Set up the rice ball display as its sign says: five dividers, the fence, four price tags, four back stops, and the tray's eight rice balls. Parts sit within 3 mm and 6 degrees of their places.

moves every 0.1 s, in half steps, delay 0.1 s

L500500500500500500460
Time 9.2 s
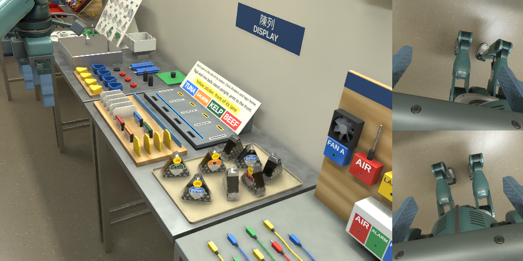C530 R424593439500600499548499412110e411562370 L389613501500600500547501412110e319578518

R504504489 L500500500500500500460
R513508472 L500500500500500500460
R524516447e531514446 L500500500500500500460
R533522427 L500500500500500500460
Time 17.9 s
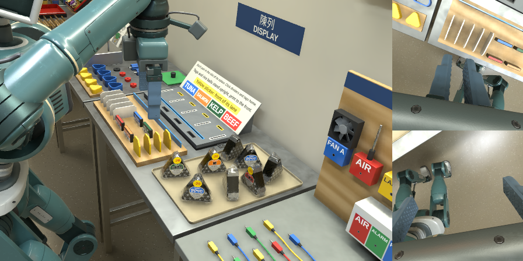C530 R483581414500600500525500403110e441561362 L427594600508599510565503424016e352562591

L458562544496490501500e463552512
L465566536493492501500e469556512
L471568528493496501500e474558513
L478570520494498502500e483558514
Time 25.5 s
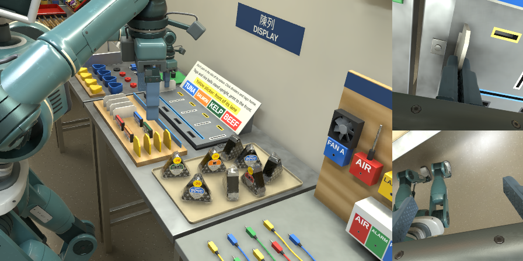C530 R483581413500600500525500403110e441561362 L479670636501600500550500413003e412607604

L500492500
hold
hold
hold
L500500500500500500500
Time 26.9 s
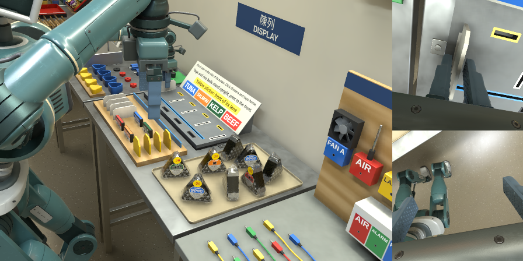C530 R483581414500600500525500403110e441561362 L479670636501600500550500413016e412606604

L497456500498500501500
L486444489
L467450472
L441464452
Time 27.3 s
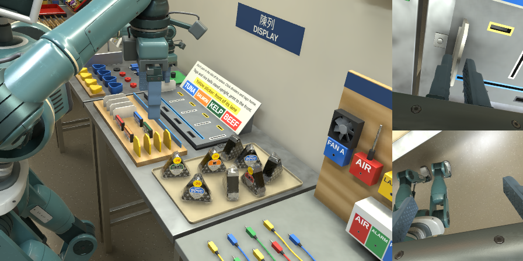C530 R483581414500600500525500403110e441561362 L477661635500600500550499413016e406603606

L422480435
L407492423
L399500417
L397504414
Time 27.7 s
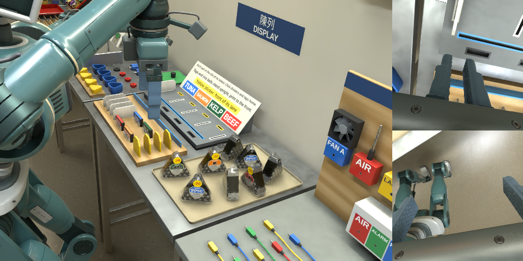C530 R483581414500600500525500403110e441561362 L460657621501600500550500413016e383602610

L397510414
L403514419
L413516427
L434518443e442500485
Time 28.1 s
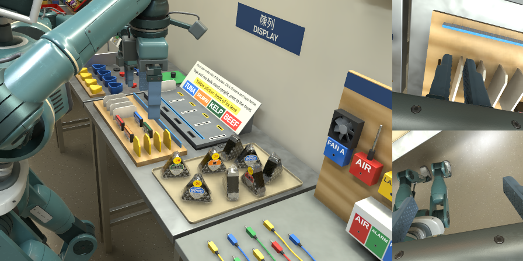C530 R483581414500600500525500403110e441561362 L439659604501600501550500413016e362601607

L457518463e464502490
L476512480e483502495
Le494500499
hold
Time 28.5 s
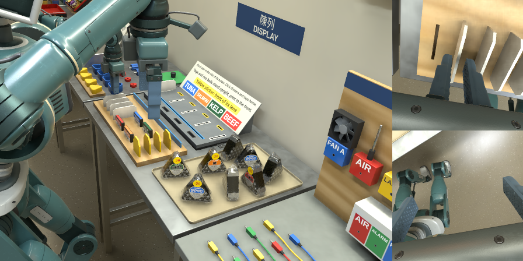C530 R483581414500600499525500403110e441561362 L431662597500600500550500413016e357601605

L501502502
L500502500
hold
L500508500501500502500
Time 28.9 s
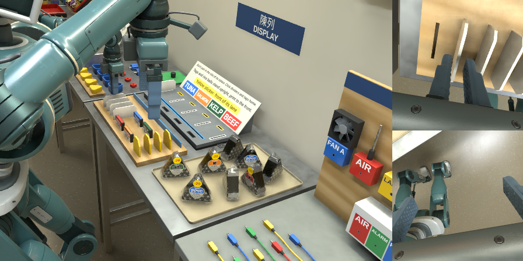C530 R483581414500600499525500403110e441561362 L431662597500600500550500413016e357601605

L500522500
L500532500
L500536500
L501532502
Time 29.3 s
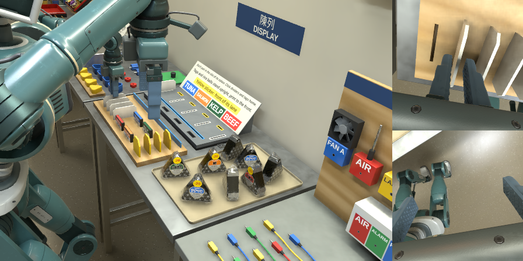C530 R483581414500600500525500403110e441561362 L431667597499600501550501413016e358601606

L500522500
L500512500
hold
hold
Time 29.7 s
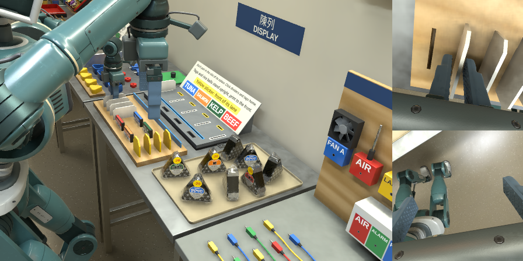C530 R483581414500600500525500403110e441561362 L431671597499600501550501413016e359601606

L500500500500500500484
hold
hold
hold
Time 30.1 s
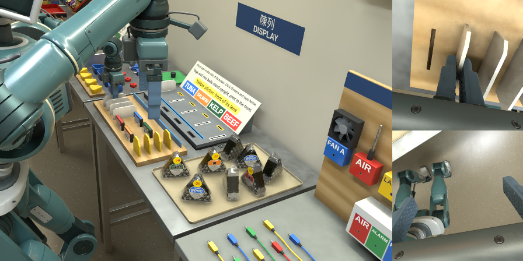C530 R483581414500600500525500403110e441561362 L431671597499600501550501413004e359601606

hold
hold
L500478500
L506454501
L536434510
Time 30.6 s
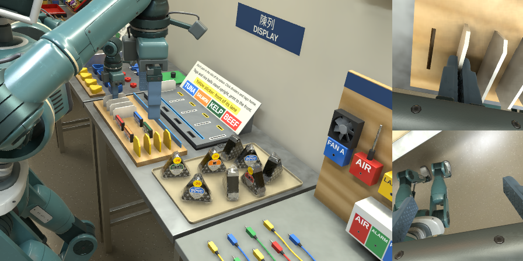C530 R483581414500600500525500403110e441561362 L431667597500600501550501413003e358601606

L569430519
L599448528
L619470533
Re500500500 L627490536e624498510
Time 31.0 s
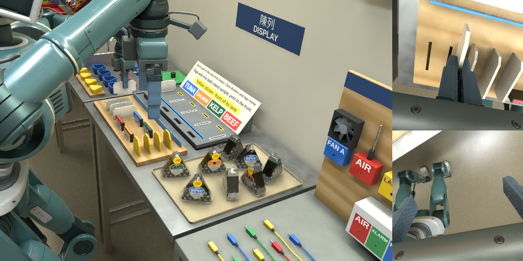C530 R483581414500600499525500403110e441561362 L447656601499600500550500413003e376602610

L629502535
L627512536
L624524536
L613532532
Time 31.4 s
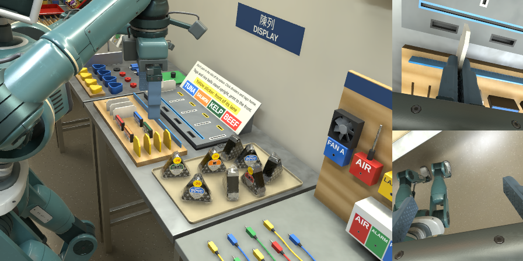C530 R483581414500600499525500403110e441561362 L474657609499600499550500413003e403602607

L594538527
L562538519
L533532512
L513520507
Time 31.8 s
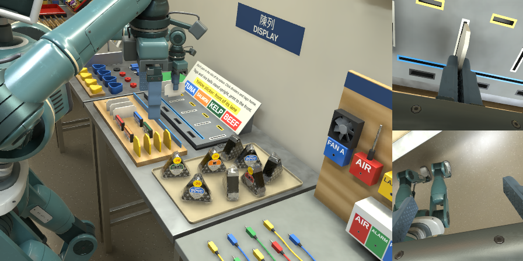C530 R483581414500600499525500403110e441561362 L491664613499600500550500413003e418606601

hold
hold
hold
L498504501
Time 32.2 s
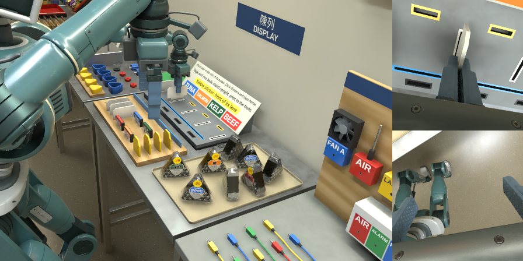C530 R483581414500600500525500403110e441561362 L492665614500600500550500413003e419606601

L498508501
L500514500e497498500
L500516500
L500520500
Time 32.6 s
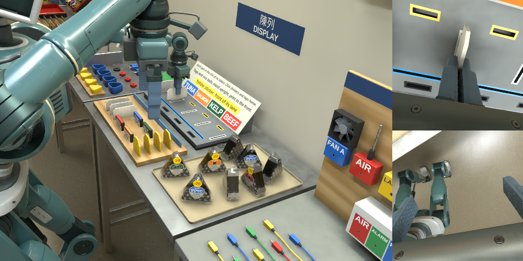C530 R483581414500600499525500403110e441561362 L492668614500600500550500413003e419606601

L500524500
L500532500
L498536501
L498538501
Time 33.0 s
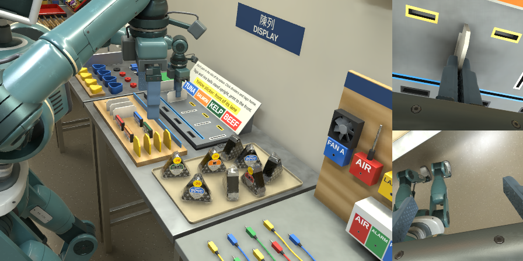C530 R483581413500600500525500403110e441561362 L492670614500600500550500413003e419607601

L498536501
L498516501
L498496501
L498492501
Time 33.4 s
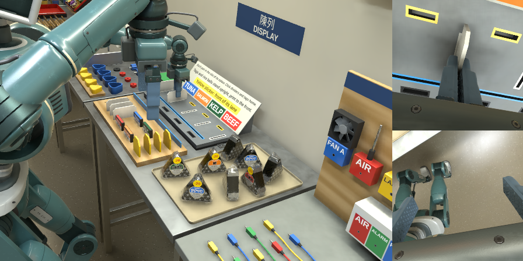C530 R483581414500600500525500403110e441561362 L492670614500600500550500413003e419607601

hold
hold
hold
L500500500500500500500
hold
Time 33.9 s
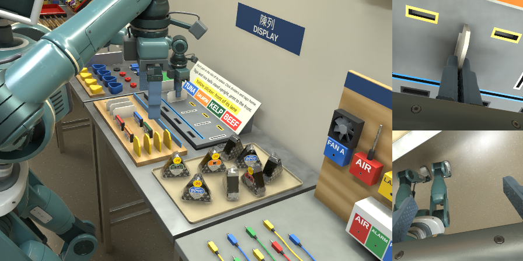C530 R483581414500600499525500403110e441561363 L492670614500600500550500413003e418607601

hold
hold
L500500500500500500513
hold
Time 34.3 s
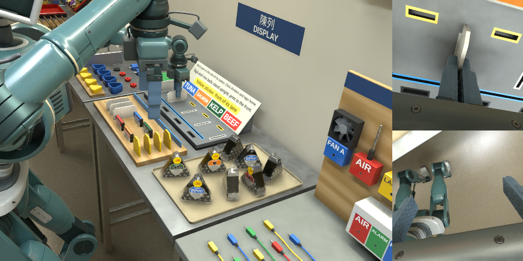C530 R483581414500600500525500403110e441561362 L492670614500600500550500413008e419607601

hold
hold
L499498498
L499480498
L497456500
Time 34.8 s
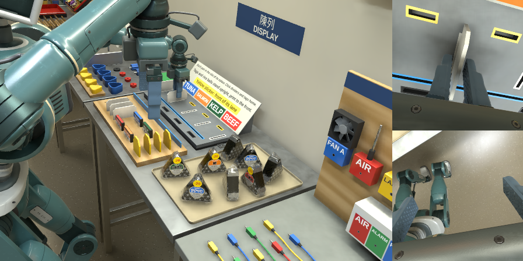C530 R483581414500600500525500403110e441561362 L492669613500600500550500413016e418607601

L485444494
L465448485
L432462470
L401478457
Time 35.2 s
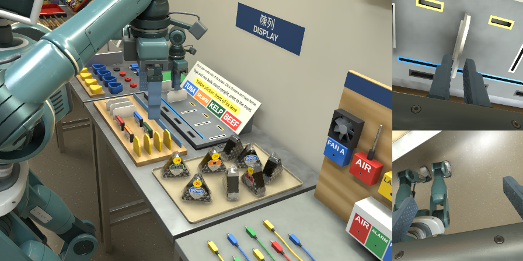C530 R483581414500600500525500403110e441561362 L485658610501600500550500413016e409603605

L382492449
L378502444
L377508443
L378512444
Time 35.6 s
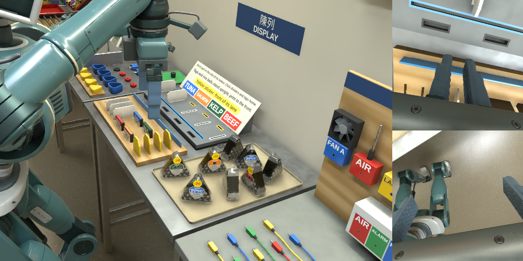C530 R483581414500600500525500403110e441561362 L463657601501600501550501413016e385603610

L386514448
L401518454498500504500
L427518467
L452518479
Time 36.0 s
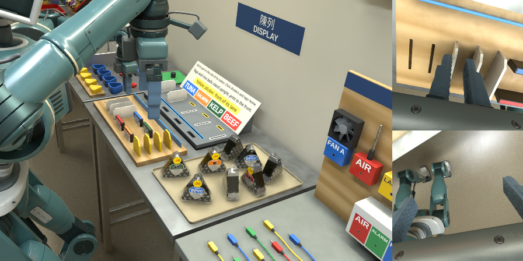C530 R483581414500600500525500403110e441561362 L440660591500600501550501413016e366602608

L476512489
hold
hold
hold
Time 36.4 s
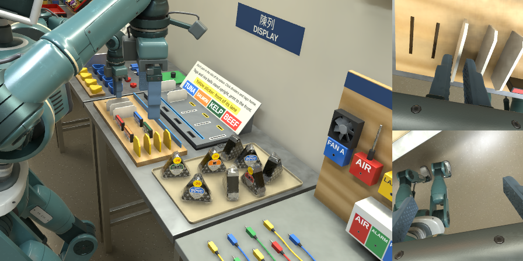C530 R483581414500600499525500403110e441561362 L436662589499600501550501413016e364602607

L500514500
L500528500
L500534500
L500534500
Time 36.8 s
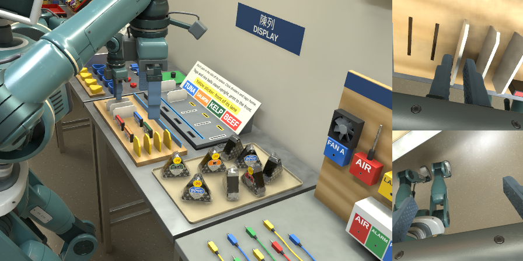C530 R483581414500600499525500403110e441561362 L436667589499600501550501413016e364602608

L500528500
L500518500
L501508502
hold
